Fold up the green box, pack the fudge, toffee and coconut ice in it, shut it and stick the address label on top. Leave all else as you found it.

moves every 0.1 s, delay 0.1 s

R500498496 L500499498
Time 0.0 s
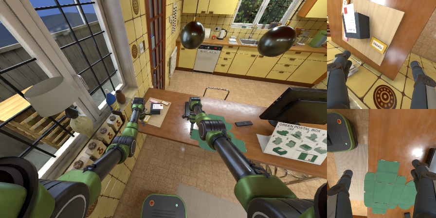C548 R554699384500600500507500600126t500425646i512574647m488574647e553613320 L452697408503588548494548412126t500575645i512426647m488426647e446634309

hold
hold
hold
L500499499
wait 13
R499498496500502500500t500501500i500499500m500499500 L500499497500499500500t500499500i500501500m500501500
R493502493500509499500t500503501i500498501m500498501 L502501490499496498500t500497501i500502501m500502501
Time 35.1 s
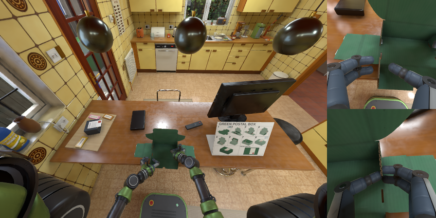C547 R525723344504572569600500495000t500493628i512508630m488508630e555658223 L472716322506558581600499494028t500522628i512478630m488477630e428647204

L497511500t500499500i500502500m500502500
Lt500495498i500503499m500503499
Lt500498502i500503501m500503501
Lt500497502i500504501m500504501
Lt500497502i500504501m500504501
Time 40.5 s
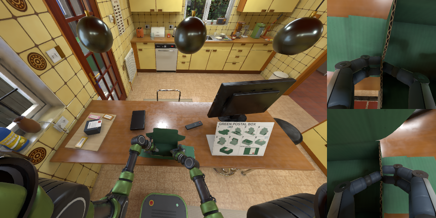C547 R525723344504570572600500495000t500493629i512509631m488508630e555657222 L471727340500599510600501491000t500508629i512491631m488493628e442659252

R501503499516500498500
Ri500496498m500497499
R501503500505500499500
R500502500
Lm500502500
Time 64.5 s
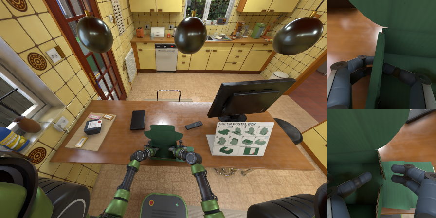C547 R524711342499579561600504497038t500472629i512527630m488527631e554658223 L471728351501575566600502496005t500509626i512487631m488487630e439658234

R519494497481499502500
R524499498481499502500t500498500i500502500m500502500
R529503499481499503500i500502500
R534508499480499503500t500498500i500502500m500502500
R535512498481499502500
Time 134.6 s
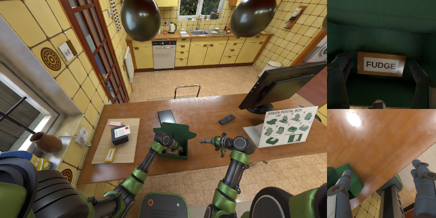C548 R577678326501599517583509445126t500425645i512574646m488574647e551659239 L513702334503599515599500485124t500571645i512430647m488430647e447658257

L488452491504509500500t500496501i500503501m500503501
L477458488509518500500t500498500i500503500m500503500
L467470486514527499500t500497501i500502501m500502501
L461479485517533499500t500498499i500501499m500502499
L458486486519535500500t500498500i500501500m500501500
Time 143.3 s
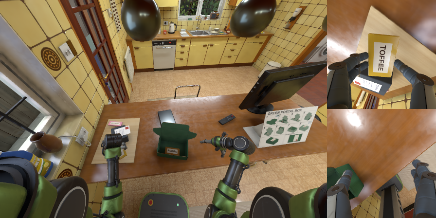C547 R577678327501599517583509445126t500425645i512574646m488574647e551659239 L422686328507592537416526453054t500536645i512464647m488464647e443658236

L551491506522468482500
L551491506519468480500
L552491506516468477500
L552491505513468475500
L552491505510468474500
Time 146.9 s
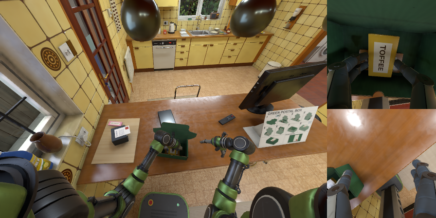C548 R577678326501599517583509445126t500425645i512574646m488574647e551659239 L513699334502599515599500486054t500536645i512464647m488464647e448658257

Lt500502500i500498500m500498500
Lt500503500i500496500m500496500
Lt500504500i500495500m500495500
Lt500507500i500493500m500493500
Li500495500m500494500
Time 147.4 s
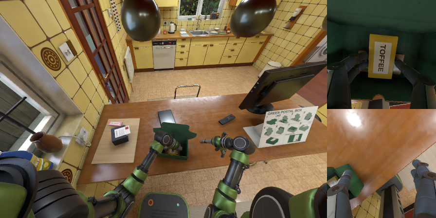C548 R577678326501599517583509445126t500425645i512574646m488574647e551659239 L513700334502599515599500486061t500539645i512461647m488461647e447658257

Lm500495500
Lm500496500
Lm500499500
hold
Lm500501500
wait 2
L499491498
L499480497
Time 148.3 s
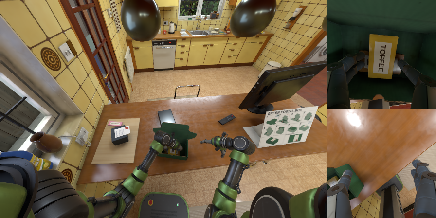C548 R577678326501599517583509445126t500425645i512574646m488574647e551659239 L513700334502599515599500486072t500545645i512456647m488455647e447658257

L497464495
L491454495502503501500t500503500i500497500m500498500
L474456499508511506500
L455464505515520511500t500504500i500496500m500497500
L440473512520526516500m500497500
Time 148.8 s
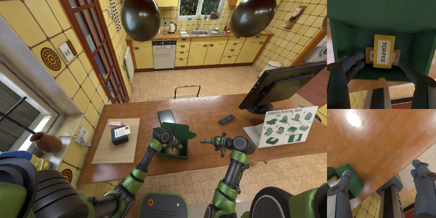C548 R577678326501599517583509445126t500425645i512574646m488574647e551659239 L510687333501598518598502482075t500547645i512455647m488455647e447658257

L434478517522529518500t500504500i500496500m500496500
L433481522522530520500
L435482526522530520500t500504500i500496500m500496500
L438484530521530521500i500497500
L441485533521531522500t500504500i500496500m500496500
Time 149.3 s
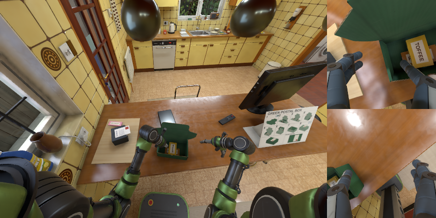C547 R577678327501599517583509445126t500425645i512574646m488574647e551659239 L485678341492588547581533451084t500551645i512450647m488450647e443659252

L444486534519531523500
L447487534517532524500t500504500i500496500m500496500
L449488535515532525500t500503500i500496500m500496500
L450490535513532526500t500504500i500496500m500496500
L451491534509531528500i500496500m500496500
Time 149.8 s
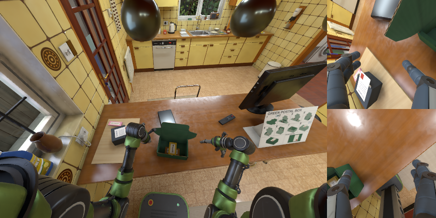C547 R577678327501599517583509445126t500425645i512574646m488574647e551659239 L463672356495569572540567438094t500556646i512445647m488445647e442659251

L451492532506530529500t500504500i500496500m500496500
L451493530502530530500
L450495528499530530500t500505500i500496500m500496500
L450497526495530530500
L450499524491529530500t500504500i500496500m500496500
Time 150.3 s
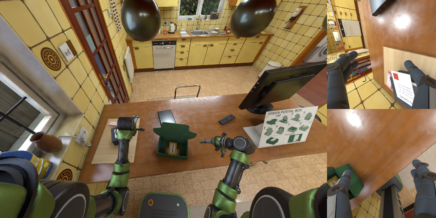C548 R577678326501599517583509445126t500425645i512574646m488574647e551659239 L443668370503563578482577439104t500561646i512440647m488440647e442658260

L450502523488529529500t500503500i500497500m500497500
L450504522485529527500t500504500i500495500m500495500
L450507520482530524500
L449509519480530522500t500504500i500496500m500496500
L450511519478531520500
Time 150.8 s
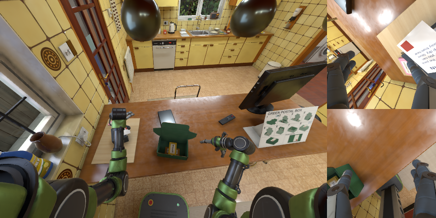C548 R577678326501599517583509445126t500425645i512574646m488574647e551659239 L423670379507576564432551447117t500567646i512434647m488434647e439655275

L451513519477531518500t500504500i500496500m500497500
L452513519476531516500
L452514518475531515500t500504500i500496500m500496500
L453514518475531513500
L456514517475531512500t500503500i500498500m500497500
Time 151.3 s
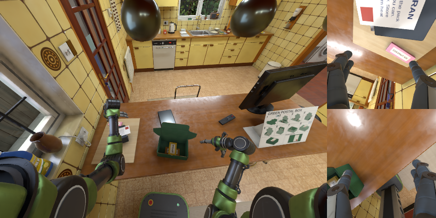C548 R577678326501599517583509445126t500425645i512574646m488574647e551659239 L403676387507594533405516473126t500573645i512428647m488429647e432647293

L462511514478527510500t500501500
L469508510482522508500
L480504505488514505500
L490501502
L497500500498503501500
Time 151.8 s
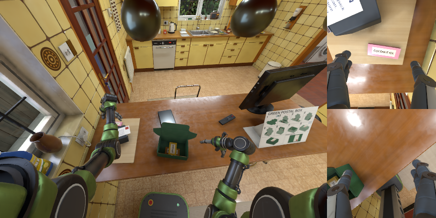C548 R577678326501599517583509445126t500425645i512574646m488574647e551659238 L388681392501600502400501506126t500575645i512426647m488426647e426636306

hold
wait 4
L501499499
hold
hold
L501510501
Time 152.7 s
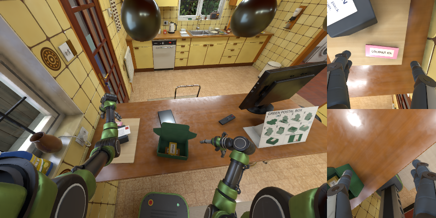C548 R577678326501599517583509445126t500425645i512574646m488574647e551659239 L387681392500600500400500509126t500575645i512426647m488426647e426635307

L501522503500501500500
L500535504
L500542505
L500541504500501500500
L501535502
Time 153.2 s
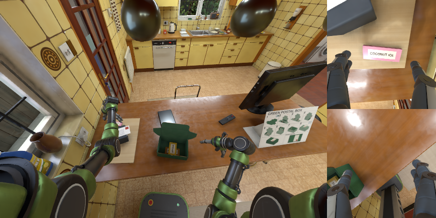C548 R577678326501599517583509445126t500425645i512574646m488574647e551659239 L387690394500600500400500509126t500575645i512426647m488426647e426635308

L501526501
L500519500t500496500i500504500m500504500
L500511499t500495500i500505500m500505500
Lt500495500
Lt500495500i500504500m500504500
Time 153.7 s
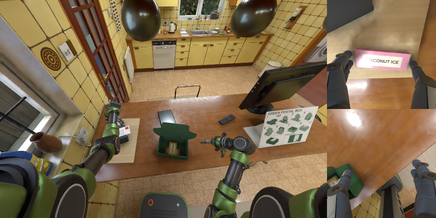C548 R577678326501599517583509445126t500425645i512574646m488574647e551659239 L387702395500600500401500510125t500572646i512430647m488430647e426633310

Lt500495500i500504500m500504500
Lt500497500i500504500m500504500
Lt500499500i500499500m500499500
Lt500495502i500502501m500502501
Lt500493502i500504501m500503501
Li500506501m500505501
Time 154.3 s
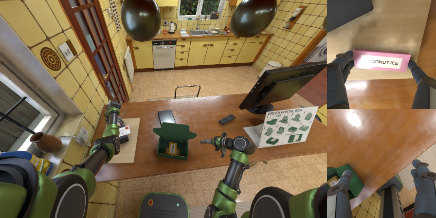C548 R577678326501599517583509445126t500425645i512574646m488574647e551659239 L387702395500600500401500510118t500567646i512432647m488432647e426633310

Lm500505501
Lm500505501
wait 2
L500491499
L501481499501500500500
L503467498502499500500
L507458496505496500500
L517456491512489499500
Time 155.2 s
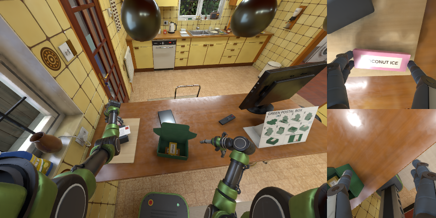C548 R577678326501599517583509445126t500425645i512574646m488574647e551659238 L387698394500600501400500510116t500567646i512433647m488433647e426634308

L528461484520481499500
L537466477526476497500
L541468473529474496500
L542469471530473495500
L542470470530473493500
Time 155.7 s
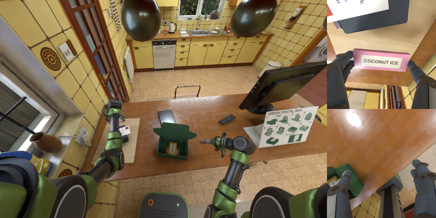C548 R577678326501599517583509445126t500425645i512574646m488574647e551659239 L398682389499596527401503486116t500567646i512433647m488433647e432646293

L543474470528472490500
L544477470526472487500
L544481470524472484500
L544484469523472482500
L544487469521472479500
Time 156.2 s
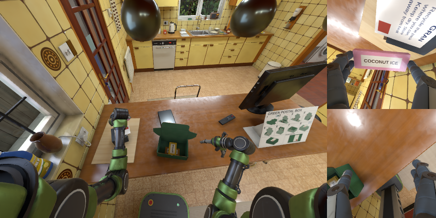C548 R577678326501599517583509445126t500425645i512574646m488574647e551659239 L415672379493579561416528454116t500567646i512433647m488433647e440655273

L544490469519473477500
L544493471517474474500
L544497473515475472500
L544500474512475470500
L544502473510475469500
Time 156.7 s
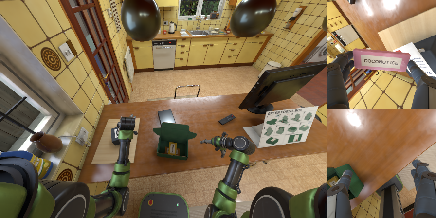C548 R577678326501599517583509445126t500425645i512574646m488574647e551659239 L433668367489563577452564440116t500567646i512433647m488433647e442659257

L545504473507475468500
L545505472504475468500
L546506472500474468500
L546507472497474468500
L547508471493473469500
